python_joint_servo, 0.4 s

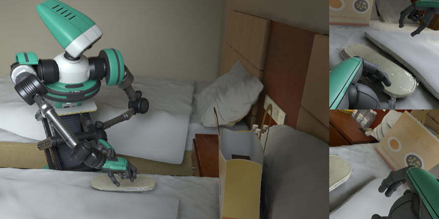R joints 119 6 -146 50 -150 -44 -105, 688 36 120, 5 31 -95, 16 94 31, 40, tips 15 19 124, 24 74 125, 6 74 125, -10 40 66, -22 39 59. L joints 12 39 -59 127 126 61 -43, 422 32 54, 54 -57 -62, -79 -60 -14, 22, tips 15 -28 124, 24 -66 125, 6 -66 125, -10 -40 66, -21 -39 59. Torso joints 68. Camera 1709 -420 819, -81 49 -34, 50 86 5
right.servo_j([2.078, 0.098, -2.544, 0.880, -2.621, -0.763, -1.833])
right.gripper.move(0.040)
right.move_thumb(0.015, 0.019, 0.124)
right.move_index(0.024, 0.074, 0.125)
right.move_middle(0.006, 0.074, 0.125)
right.move_ring(-0.010, 0.040, 0.066)
right.move_little(-0.022, 0.039, 0.059)
left.servo_j([0.215, 0.677, -1.024, 2.213, 2.197, 1.069, -0.758])
left.gripper.move(0.022)
left.move_thumb(0.015, -0.028, 0.124)
left.move_index(0.024, -0.066, 0.125)
left.move_middle(0.006, -0.066, 0.125)
left.move_ring(-0.010, -0.040, 0.066)
left.move_little(-0.021, -0.039, 0.059)
torso.move(0.068)

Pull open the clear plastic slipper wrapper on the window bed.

right.move_thumb(0.015, 0.020, 0.124)
right.move_little(-0.021, 0.039, 0.058)
left.servo_j([0.227, 0.738, -1.018, 2.239, 2.203, 1.026, -0.777])
left.gripper.move(0.023)
left.move_index(0.024, -0.066, 0.126)
left.move_ring(-0.010, -0.041, 0.066)
left.move_little(-0.022, -0.040, 0.058)
